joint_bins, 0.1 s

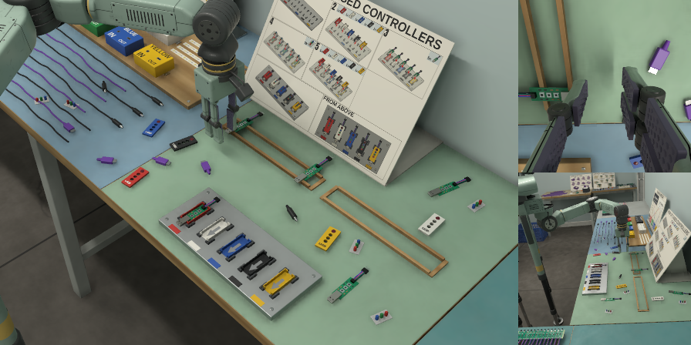R joints -15 97 87 101 82 91 28, 636 -304 62, 0 -1 -100, -90 43 -1, 33. Torso joints 604. Base. Camera -364 -806 1006, 66 28 -69, 39 -92 0

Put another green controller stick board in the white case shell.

130 127 130 118 128 129 136 71 128 128 128 128
